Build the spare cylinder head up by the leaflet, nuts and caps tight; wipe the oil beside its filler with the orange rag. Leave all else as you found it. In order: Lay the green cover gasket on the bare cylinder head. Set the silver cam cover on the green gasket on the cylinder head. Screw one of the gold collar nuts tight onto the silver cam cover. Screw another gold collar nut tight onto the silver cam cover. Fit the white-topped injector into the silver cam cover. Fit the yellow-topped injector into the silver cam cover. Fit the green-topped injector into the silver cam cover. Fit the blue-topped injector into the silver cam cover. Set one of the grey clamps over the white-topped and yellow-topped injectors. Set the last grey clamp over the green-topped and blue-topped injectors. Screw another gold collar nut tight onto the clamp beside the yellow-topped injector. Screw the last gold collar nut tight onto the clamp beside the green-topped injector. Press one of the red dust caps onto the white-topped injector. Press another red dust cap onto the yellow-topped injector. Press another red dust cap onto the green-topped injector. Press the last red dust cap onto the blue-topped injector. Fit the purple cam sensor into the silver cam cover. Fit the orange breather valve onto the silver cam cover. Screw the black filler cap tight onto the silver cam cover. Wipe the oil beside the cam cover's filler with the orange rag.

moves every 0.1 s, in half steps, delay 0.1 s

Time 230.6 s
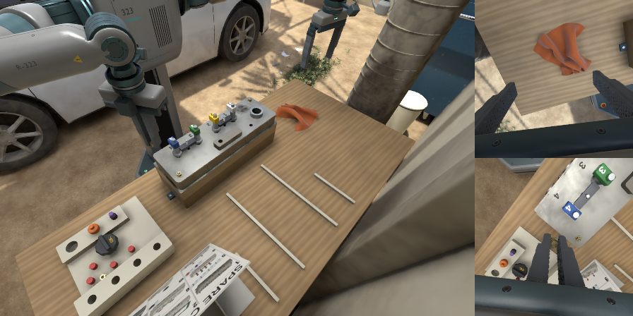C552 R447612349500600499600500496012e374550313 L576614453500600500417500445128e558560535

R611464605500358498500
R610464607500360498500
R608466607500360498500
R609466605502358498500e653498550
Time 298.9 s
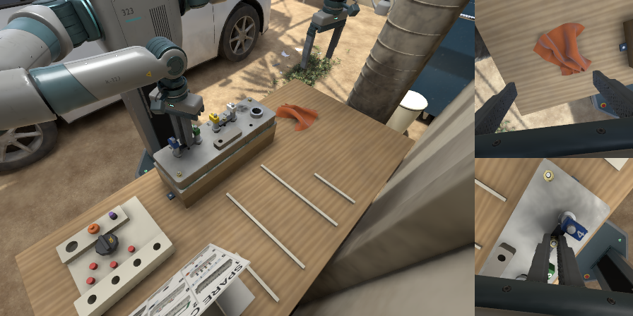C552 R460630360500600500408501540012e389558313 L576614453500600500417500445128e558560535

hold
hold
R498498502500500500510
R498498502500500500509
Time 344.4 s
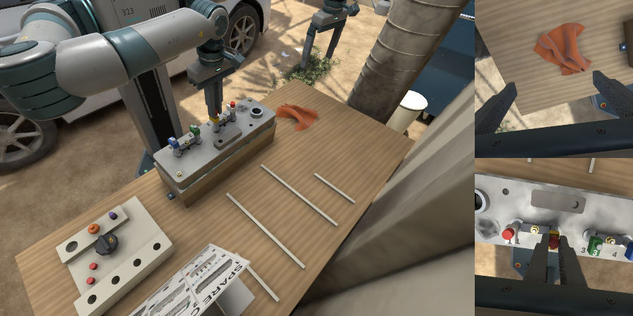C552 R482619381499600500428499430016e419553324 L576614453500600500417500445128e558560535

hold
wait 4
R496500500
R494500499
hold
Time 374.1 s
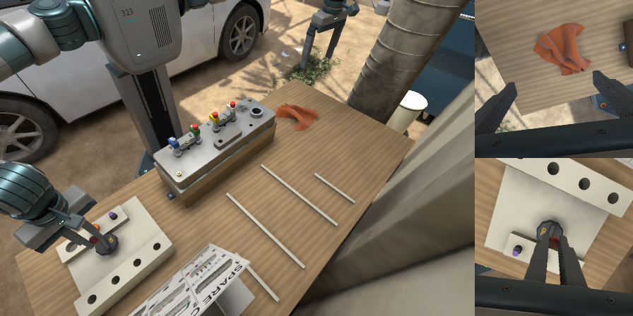C552 R409646296500600499449499414016e329574320 L576614453500600500417500445128e558560535

R583428614
R585430615
R585428615
R583428614
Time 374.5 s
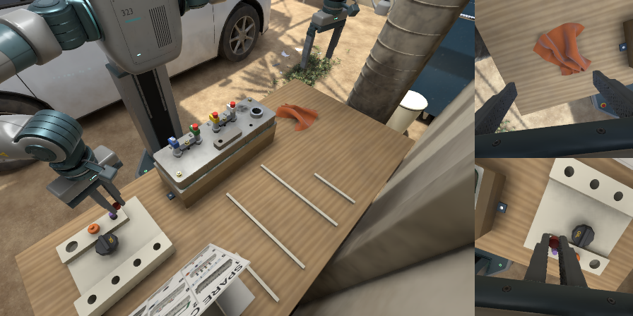C552 R423635314500600499449499414016e340570315 L576614453500600500417500445128e558560535

R583428614
R583428614e617460479
R583428614
R584428612
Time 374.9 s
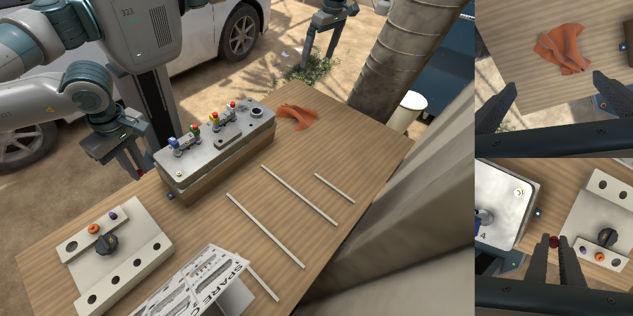C552 R437623333500600499449499414016e358564312 L576614453500600500417500445128e558560535

R583428614
R578432608
R555452579
R529472544
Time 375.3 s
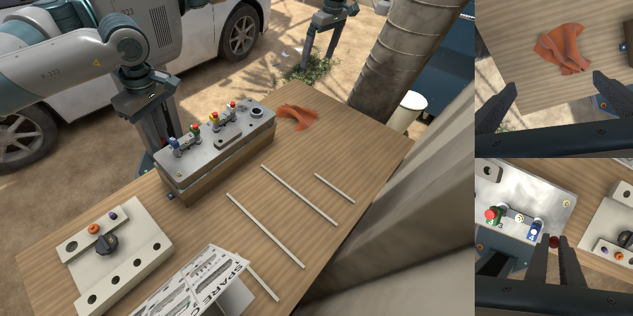C552 R451612351500600499449499414016e379557312 L576614453500600500417500445128e558560535

hold
hold
hold
hold
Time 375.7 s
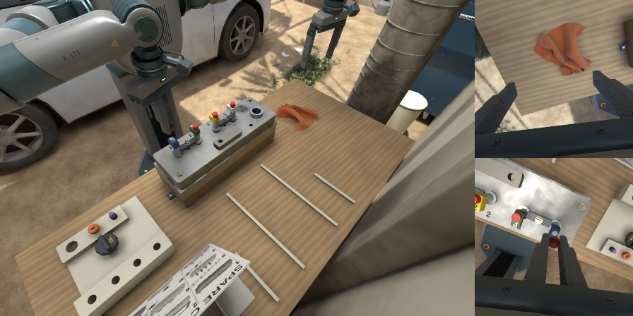C552 R453610354500600500449500414016e381556312 L576614453500600500417500445128e558560535

hold
hold
R496500500
hold
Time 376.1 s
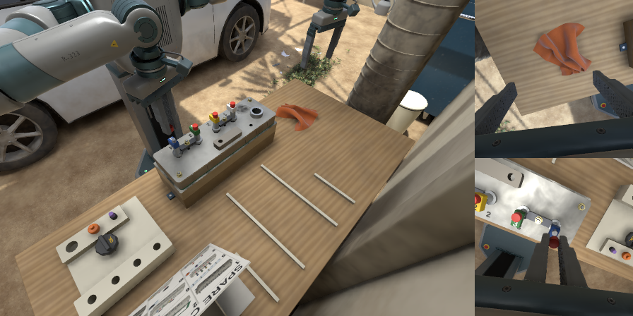C552 R453610354500600500449500414016e381556312 L576614453500600500417500445128e558560535

hold
R496516500
R496530500
R494542497
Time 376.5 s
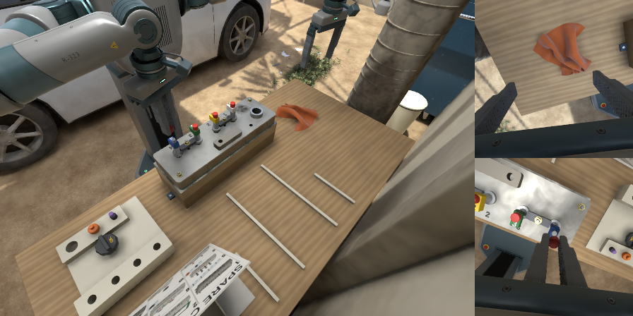C552 R453612354500600500449500414016e380557312 L576614453500600500417500445128e558560535

R494540497
R496534500
R498526502
R498520502
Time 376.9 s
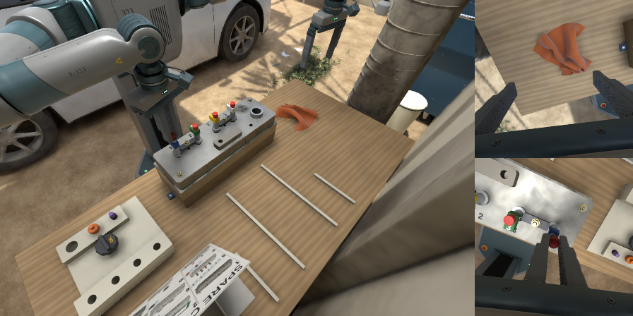C552 R453618354500600500449500414016e380561312 L576614453500600500417500445128e558560535

R498516500
R498516500
hold
hold
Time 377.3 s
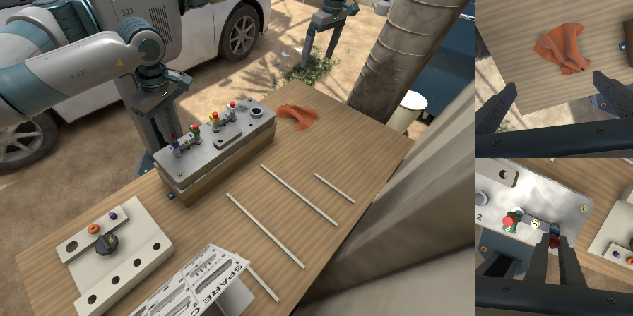C552 R453619354500600500449500414016e379562312 L576614453500600500417500445128e558560535

hold
R496506500
R496498500
R496496500
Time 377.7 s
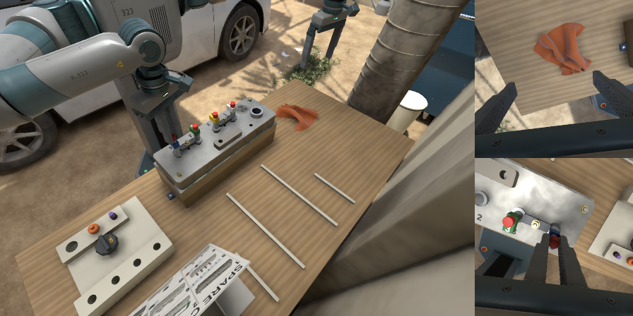C552 R453619354500600500449500414016e379562312 L576615453500600500417500445128e558561535

hold
hold
R496496502
hold
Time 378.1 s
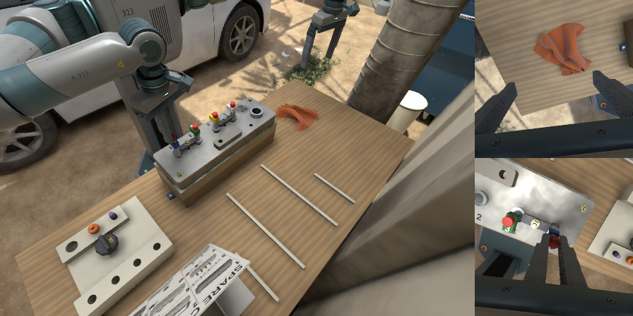C552 R453619354500600500449500414016e380562312 L576614453500600500417500445128e558560535

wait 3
R498502500
R498504500
R498506500
R496508500
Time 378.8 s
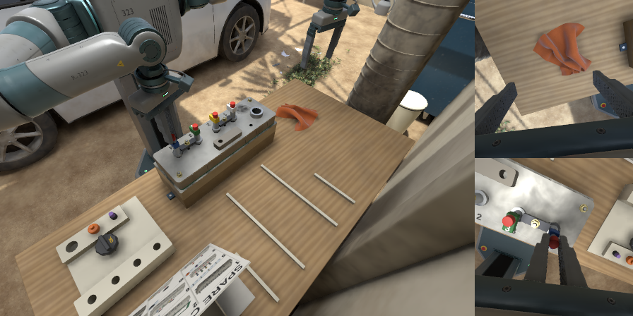C552 R453619354500600500449500414016e380562312 L576614453500600500417500445128e558560535

hold
hold
hold
R496504500
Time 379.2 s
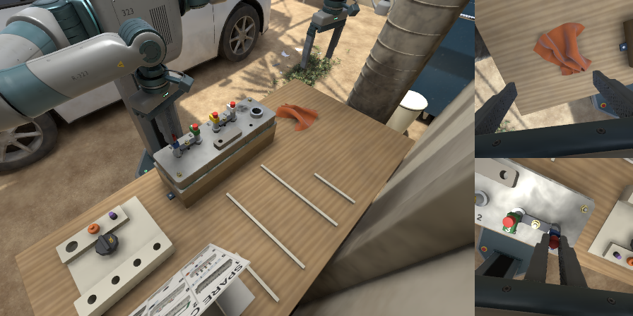C552 R453619354500600500449500414016e379562312 L576614453500600500417500445128e558560535

R494504499
hold
R494504499
R496506500
R496506500500500500500
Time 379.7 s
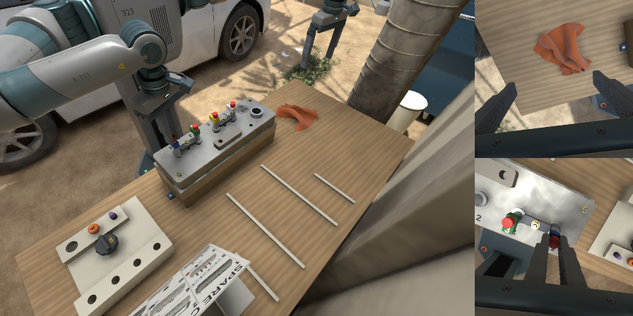C552 R453620354500600500449500414016e380563312 L576614453500600500417500445128e558560535

R496506500
R496506500500500498500
R498506500
R498506500
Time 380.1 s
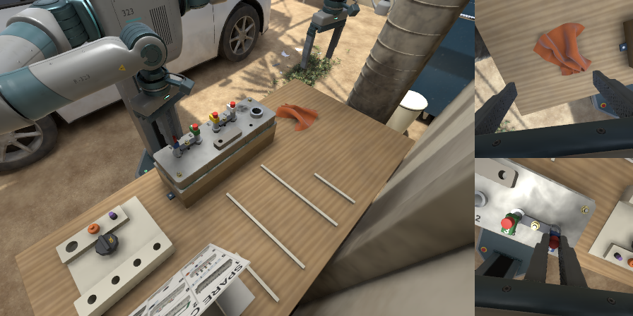C552 R453621354501600500449501414016e379563312 L576614453500600500417500445128e558560535

R498506500
R498508500500500498500
hold
R498508500
hold
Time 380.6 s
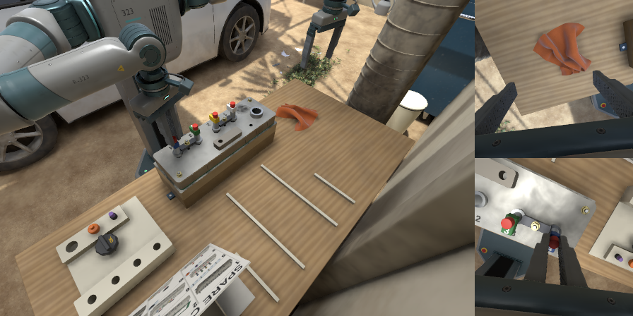C552 R453621354502600500449501414016e379563312 L576614453500600500417500445128e558560535

hold
hold
R496508500502500502500
R498500500500500500500
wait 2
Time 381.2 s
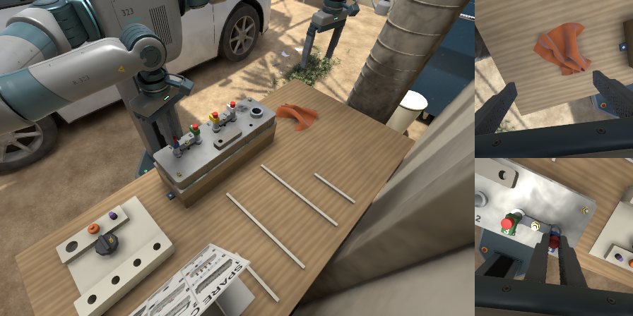C552 R453621354501600501449501414016e379563312 L576614453500600500417500445128e558560535

R498500500
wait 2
R498504500
R498508500
R498512500
R498516500
R498520500
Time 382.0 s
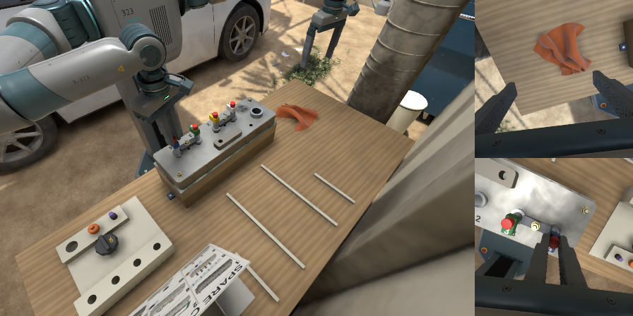C552 R453621354502600500449501414016e379564312 L576614453500600500417500445128e558560535

R498524500
hold
hold
hold
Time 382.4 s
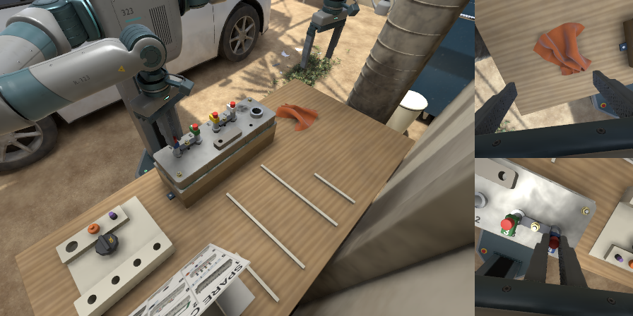C552 R453621354502600500449501414016e379564312 L576614453500600500417500445128e558560535

R496508500
R496496500
R496494500
hold
hold
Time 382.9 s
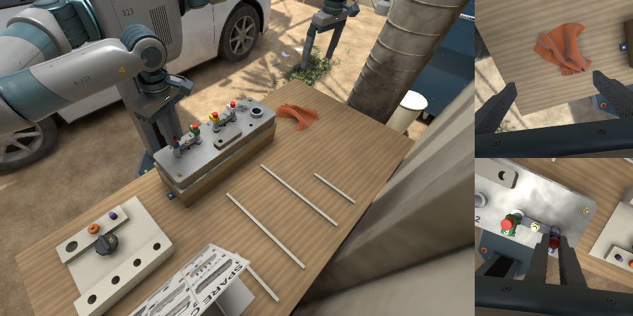C552 R453621354501600500449501414016e379564312 L576615453500600500417500445128e558561535

hold
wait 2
R496498502
hold
hold
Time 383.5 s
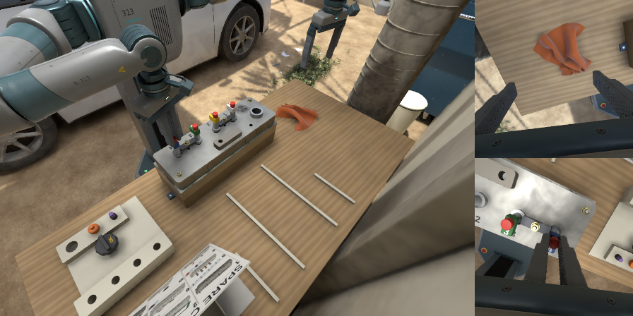C552 R453621354502600500449501414016e379564312 L576614453500600500417500445128e558560535

hold
R498498500500500500500
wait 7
R498498500500500500510
hold
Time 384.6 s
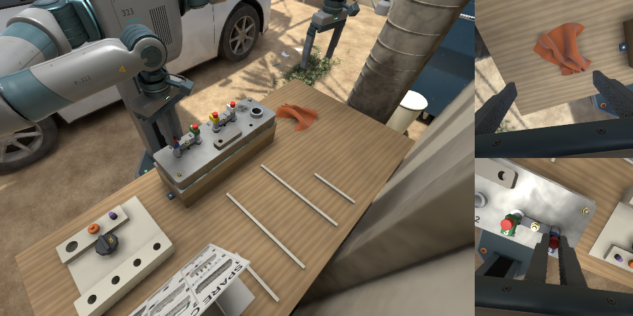C552 R453621354501600500449500414016e379564312 L576614453500600500417500445128e558560535

hold
R496500502
R496496502
R496472502
R496444502500496498500
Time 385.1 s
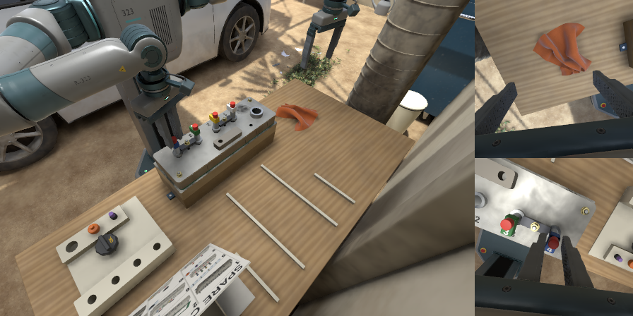C552 R453621354501600500449500414026e379563312 L576614453500600500417500445128e558560535

R503438506500472498500
R509452513500440500497
R516476520500408502500
R522490523500390502500
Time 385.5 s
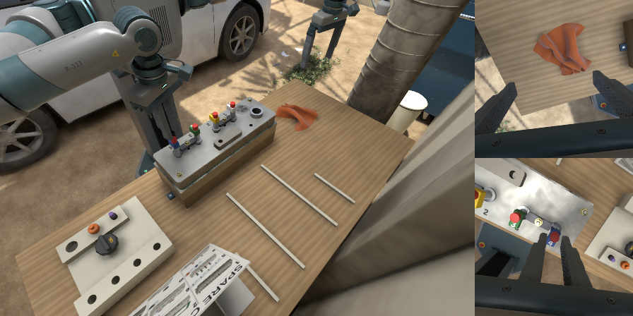C552 R454613355502600500466501406023e382560312 L576614453500600500417500445128e558560535

R524498523500382502500
R524502523500382500500e542512505
R520512520498394500500
R516524518498412500500
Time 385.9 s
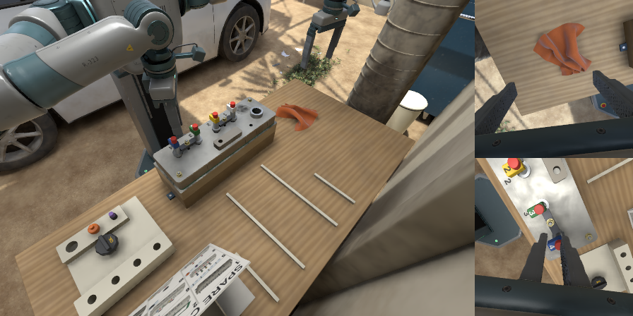C552 R458612358500600501530500404023e389562313 L576614453500600500417500445128e558560535

R509526511498442500500
R504518504500468500500
R500506502
hold
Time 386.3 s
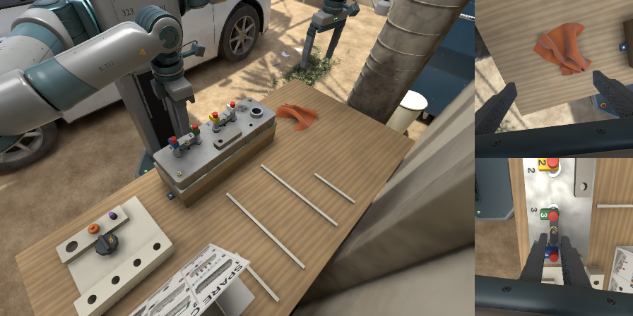C552 R460616360500600500559500419023e391564313 L576614453500600500417500445128e558560535

hold
hold
R498516500500502500500
R498534500500504500500
R496550502500506500500
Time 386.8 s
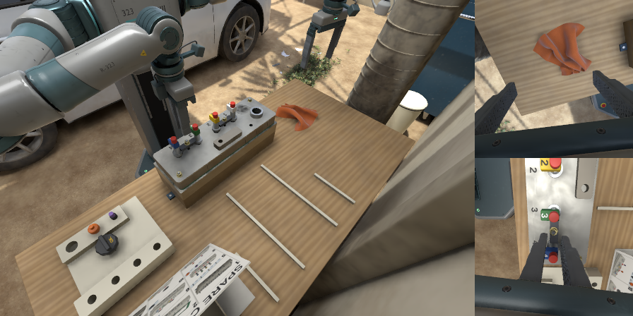C552 R461617360500600500559500419023e391566313 L576614453500600500417500445128e558560535

R496554502
R496548502
R496540502500502500500
R498532500
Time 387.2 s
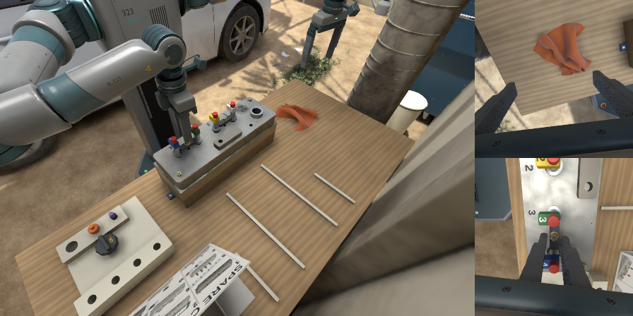C552 R460626360500600500557500418023e391571313 L576614453500600500417500445128e558560535

R498528500
R498518500
hold
hold
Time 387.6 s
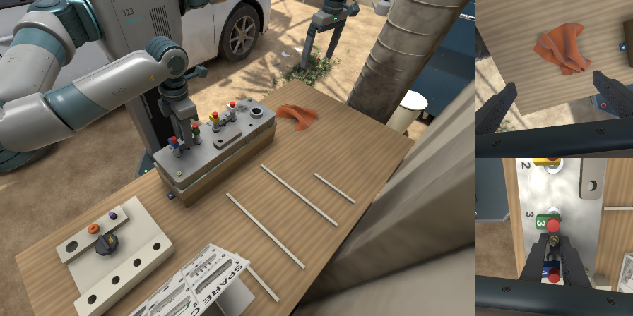C552 R460630360500600500557500418023e391573313 L576614453500600500417500445128e558560535

R498500502500500500477
hold
hold
hold
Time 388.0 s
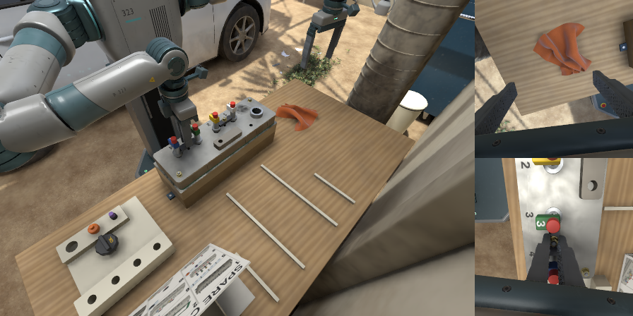C552 R460630360500600500557500418012e391573313 L576614453500600500417500445128e558560535

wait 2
R498498500500510500500
R498498500500520500500
R498498500500528500500
R498498500500532498500
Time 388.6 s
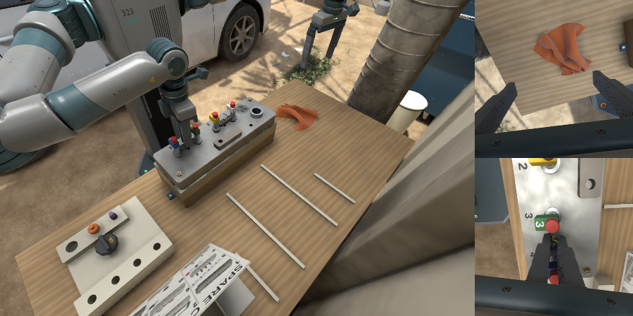C552 R460630360500600500550500414012e391573313 L576614453500600500417500445128e558560535

R498500500500532498500
R498500500500532500500
R498500500500532500500
R498500500500532500500
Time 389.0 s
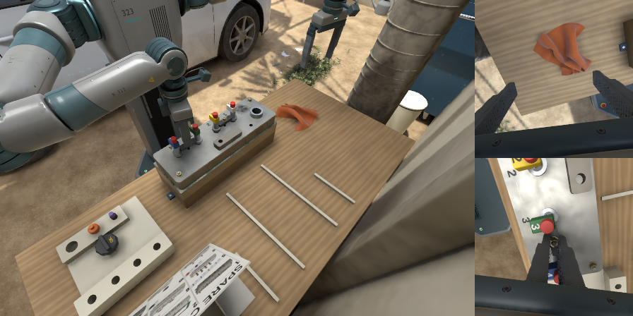C552 R460630360500600500535500406012e391573313 L576614453500600500417500445128e558560535

R498500500500524500500
hold
hold
hold
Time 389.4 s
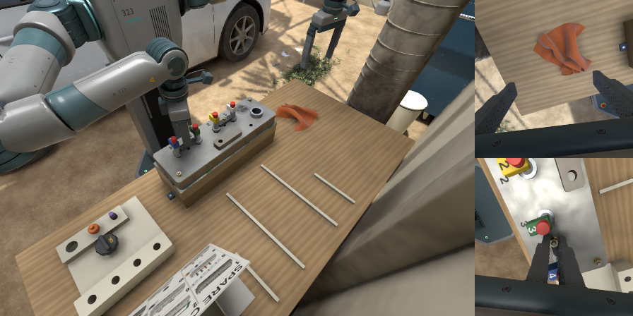C552 R461630360500600500526500404012e391573313 L576614453500600500417500445128e558560535

hold
R496500500500502500510
R496500500500502500508
hold
hold
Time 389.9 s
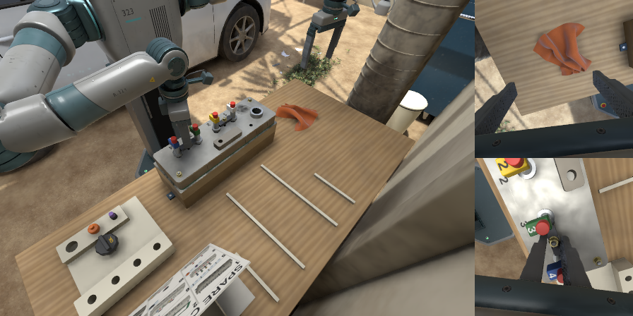C552 R460631360500600500526500403020e391573313 L576614453500600500417500445128e558560535

R498482502
R498454502
R498426502e504452500
R498408500
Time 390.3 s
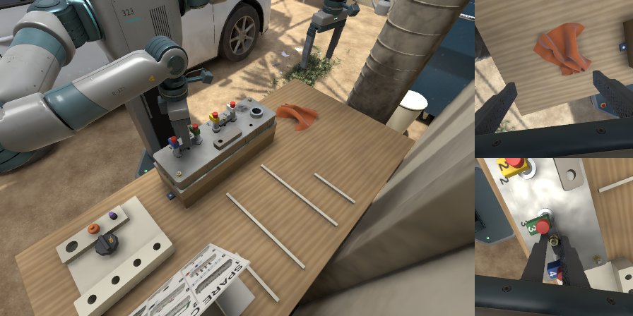C552 R460627360500600500525500403020e391570313 L576614453500600500417500445128e558560535

R496400500
R496394500e501418506
R485410492500506500500e479418504
R465442476500518500500e452442498
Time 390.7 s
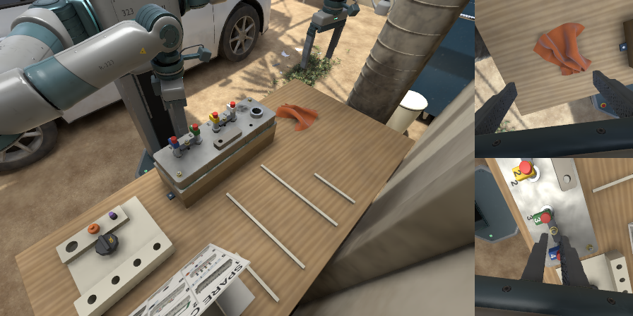C552 R460611360500600500525500403020e391557314 L576614453500600500417500445128e558560535

R437488456500532500500e417484490
R413532437500544500500e389520487
R396560423500552500503
R389576419500556500500
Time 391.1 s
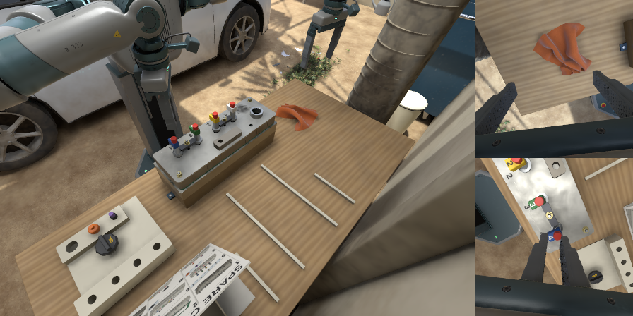C552 R451609353500600500508500400022e375557312 L576614453500600500417500445128e558560535

R385578418500558500500
R385580418500558500500
R385580418500558500500
R385580416500558500500
